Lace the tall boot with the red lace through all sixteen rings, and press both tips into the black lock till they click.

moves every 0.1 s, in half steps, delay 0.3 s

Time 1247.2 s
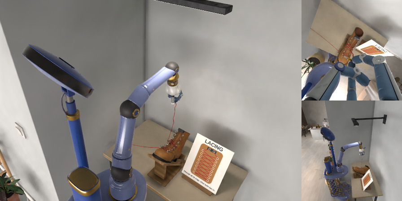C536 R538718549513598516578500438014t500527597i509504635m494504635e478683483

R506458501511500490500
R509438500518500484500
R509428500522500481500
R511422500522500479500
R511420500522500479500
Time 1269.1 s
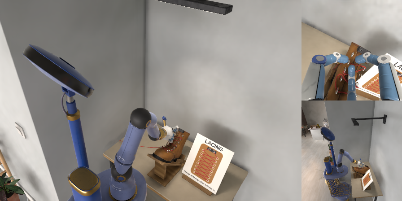C536 R540779553549557566579504439019t500482633i515509632m484509632e483681465

R486496507456500529500e535506509
R489500510453500527500
R490500508455500528500
R490502507462502522500
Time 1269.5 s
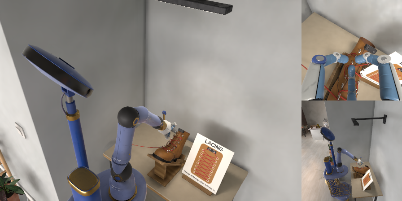C536 R535777553533580550580505440019t500482633i515509632m484509632e480681465

R491502505473502516500
R496502505485500509500
R499500502
hold
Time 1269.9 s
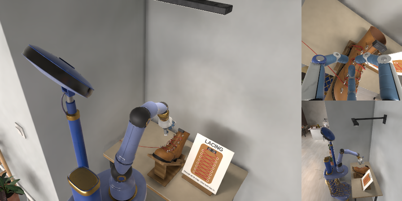C536 R532778554518595524578501438019t500482633i515509632m484509632e494685470

hold
Rt500503502
Rt500504504
Rt500507499
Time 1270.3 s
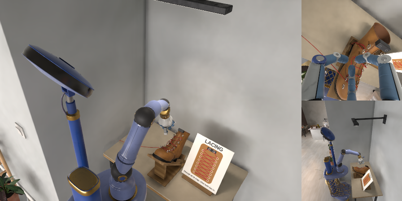C536 R532778554516597520578500438019t500482633i515509632m484509632e496685471

Rt500510495
Rt500510495
Rt500510494
Rt500510494
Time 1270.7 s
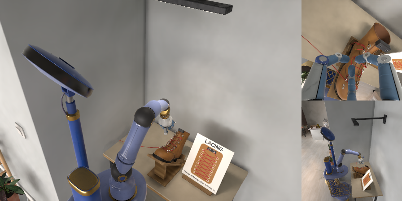C536 R532778554516597520578500438015t500490633i515509632m484509632e496685471

Rt500509494
Rt500509493
Rt500509493
Rt500508493
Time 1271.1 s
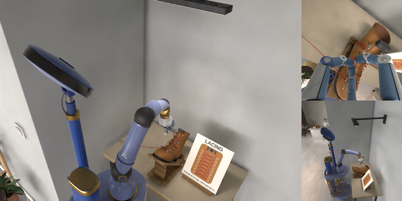C536 R532778554516597520578500438008t500501627i515509632m484509632e496685471

Rt500508492
Rt500508492
Rt500507492
Rt500507491
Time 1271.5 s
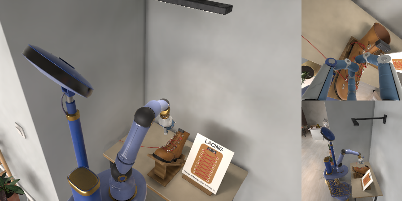C536 R532778554516597520578500438015t500511618i515509632m484509632e496685471

Rt500506491
Rt500506492
Rt500506493
Rt500504494
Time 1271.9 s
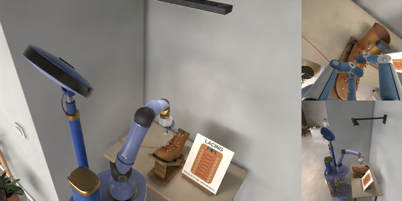C536 R532778554516597520578500438021t500520608i515509632m484509632e496685471

hold
Rt500501499
Rt500501501
hold
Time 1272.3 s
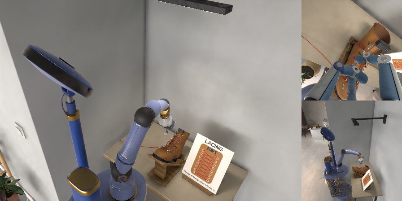C536 R532778554516597520578500438025t500527599i515509632m484509632e496685471

Rt500500498
Rt500499499
Rt500499499
Rt500500499
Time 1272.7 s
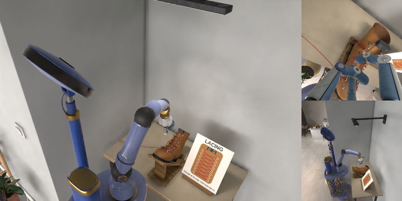C536 R532778554516597520578500438026t500527600i515509632m484509632e496685471

Rt500500499
Rt500501500
Rt500500501
Rt500500502
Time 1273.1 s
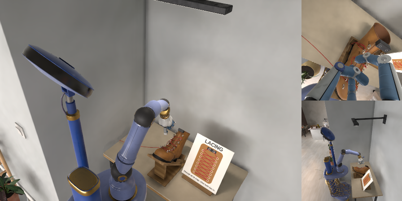C536 R532778554516597520578500438026t500527597i515509632m484509632e496685471

Rt500500502
hold
Rt500500498
Rt500499498
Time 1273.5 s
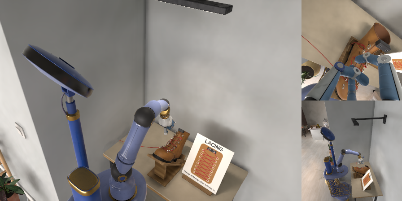C536 R532778554516597520578500438026t500527599i515509632m484509632e496685471

hold
Rt500500499
hold
Rt500501500
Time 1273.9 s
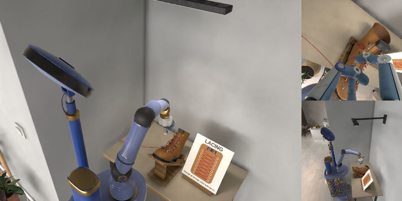C536 R532778554516597520578500438025t500527598i515509632m484509632e496685471

Rt500500501
Rt500500502
Rt500500502
hold
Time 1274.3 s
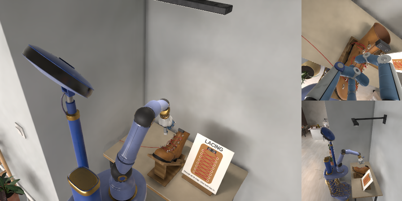C536 R532778554516597520578500438026t500527598i515509632m484509632e496685471

Rt500500498
Rt500499498
hold
hold
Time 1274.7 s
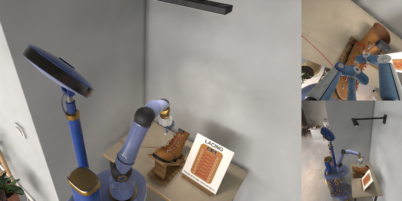C536 R532778554516597520578500438026t500527599i515509632m484509632e496685471

hold
Rt500501500
Rt500501501
hold
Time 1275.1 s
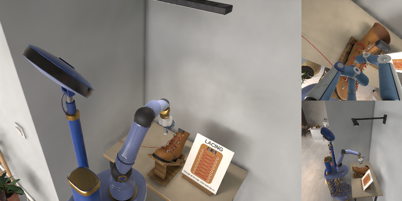C536 R532778554516597520578500438025t500526597i515509632m484509632e496685471

Rt500501502
hold
Rt500500498
Rt500499499
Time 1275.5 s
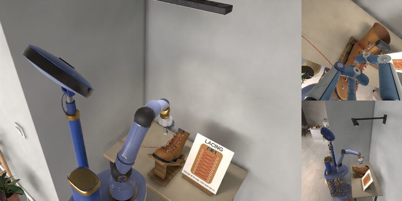C536 R532778554516597520578500438026t500527599i515509632m484509632e496685471

Rt500499499
Rt500499499
Rt500500499
Rt500501500
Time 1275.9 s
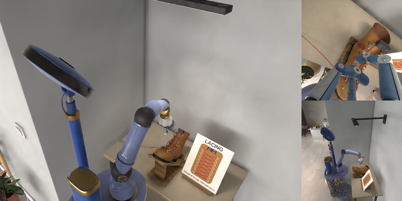C536 R532778554516597520578500438026t500527598i515509632m484509632e496685471

hold
Rt500500502
Rt500500502
hold
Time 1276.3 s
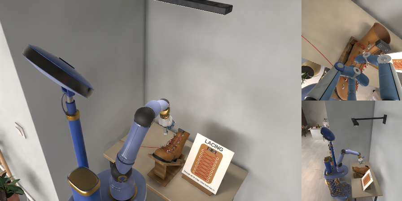C536 R532778554516597520578500438026t500527598i515509632m484509632e496685471

Rt500500498
Rt500499498
hold
hold
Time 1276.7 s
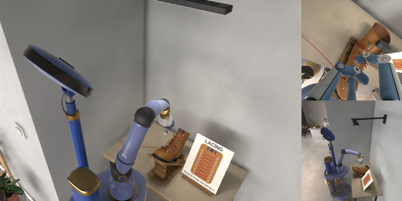C536 R532778554516597520578500438026t500527600i515509632m484509632e496685471

hold
Rt500501500
Rt500501501
hold
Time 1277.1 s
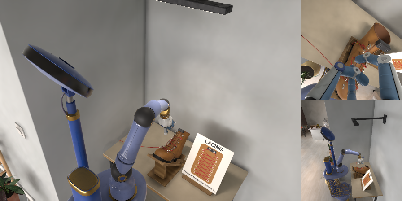C536 R532778554516597520578500438025t500526598i515509632m484509632e496685471

Rt500501502
hold
Rt500499498
Rt500499499
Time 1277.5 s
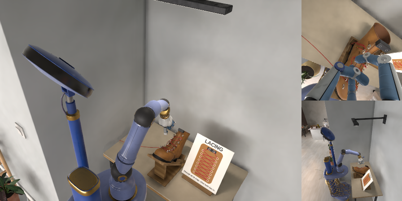C536 R532778554516597520578500438026t500527599i515509632m484509632e496685471

Rt500499499
Rt500500499
Rt500500499
Rt500501500
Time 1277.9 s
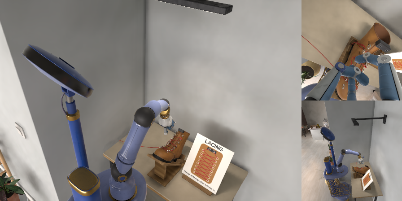C536 R532778554516597520578500438026t500527598i515509632m484509632e496685471

Rt500500501
Rt500500502
Rt500500502
hold
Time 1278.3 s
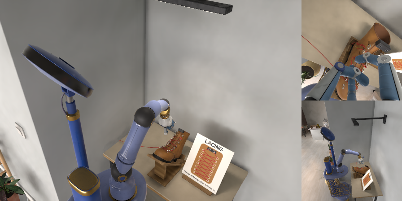C536 R532778554516597520578500438026t500527598i515509632m484509632e496685471

Rt500500498
Rt500499498
R498506504490502493500
R498516510477504483500
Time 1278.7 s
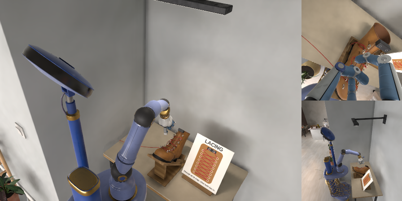C536 R532778554516597520578500438026t500527600i515509632m484509632e496685471

R498528519462504472500
R497536525450506464500
R498538528443508457500t500501501e523566633
R498540528440510453500e511584645
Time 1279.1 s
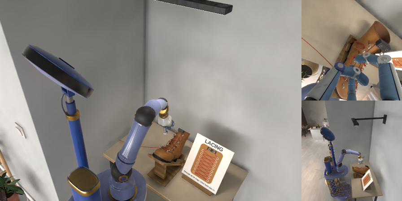C536 R532780555523597509577487437025t500526598i515509632m484509632e498688480

R499544526443508452500t500501502e493598646
R502546521443508452500e479612640
R508554517444508449500t500499498
R515564511448508444500t500499499e447634619
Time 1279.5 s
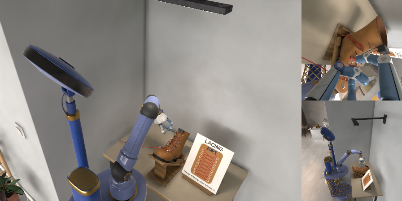C536 R532788559549582469563443448026t500527599i515509632m484509632e501705509

R519568506451506443500t500499498e426642605
R523564504454506446500e421650583
R517550501463504455500e438634555
R513534501475500467500e457600531
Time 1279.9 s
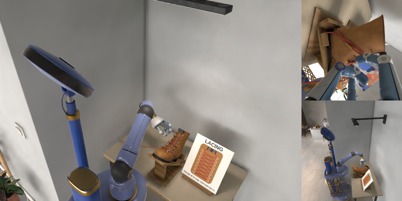C536 R535799562568542440533409473025t500527598i515509632m484509632e491732533

R507518499486500483500t500501501e475556513
Rt500501502e489522504
R500502500t500501502
hold
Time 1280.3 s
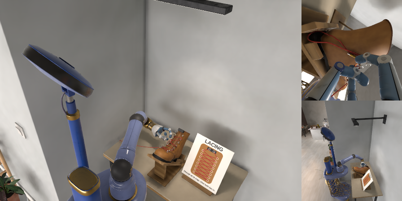C536 R539807562573506431505400496025t500527598i515509632m484509632e481754542

Rt500499498
Rt500499499
Rt500499499
Rt500500499
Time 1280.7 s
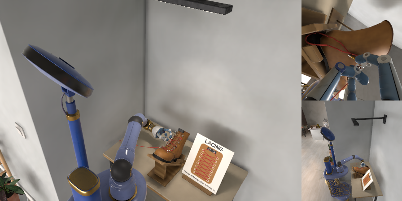C536 R539808562573506431505400497026t500527599i515509632m484509632e481755542

Rt500500499
Rt500501500
Rt500500501
Rt500501502
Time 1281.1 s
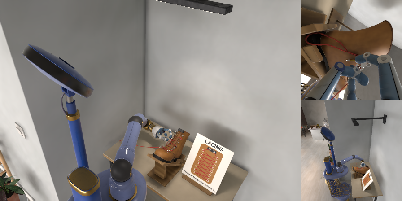C536 R539808562573506432505400497026t500527597i515509632m484509632e481755542

Rt500501502
hold
Rt500499498
Rt500499499
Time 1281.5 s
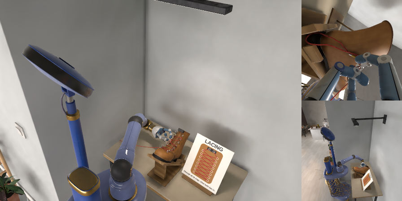C536 R539808562573506432505400497026t500527599i515509632m484509632e481755542

hold
Rt500499499
Rt500500499
Rt500501500
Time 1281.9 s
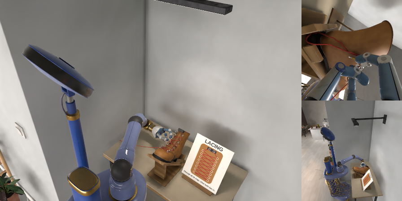C536 R539808562573506432505400497026t500527598i515509632m484509632e481755542

Rt500501501
Rt500500501
Rt500500502
hold
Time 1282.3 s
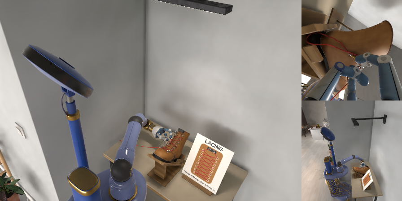C536 R539808562573506432505400497026t500528598i515509632m484509632e481755542

Rt500500498
Rt500499499
Rt500499499
Rt500499499
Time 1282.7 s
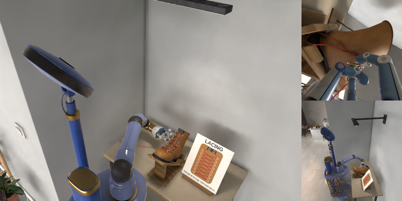C536 R539808562573506432505400497026t500527600i515509632m484509632e481755542

R500498496t500500499
R503492479502498501500e495466496
R505486465t500501501e485448493
R507486464t500501502e484454493
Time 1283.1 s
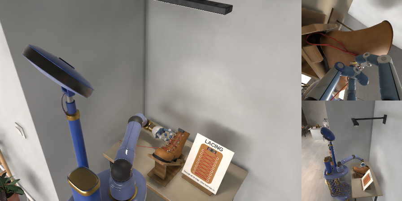C536 R539807561573506432505400497025t500526597i515509632m484509632e481754542

R510492472501500503500t500501502e494470495
R508498486
Rt500499498
Rt500499499
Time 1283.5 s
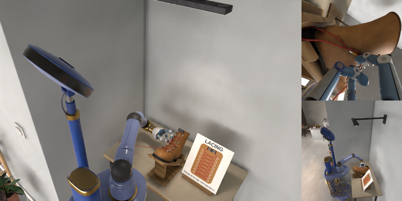C536 R540805555574506433505400496026t500527599i515509632m484509632e479745540

Rt500499499
Rt500500499
R501500498t500500499
R503500497t500500501e493500501
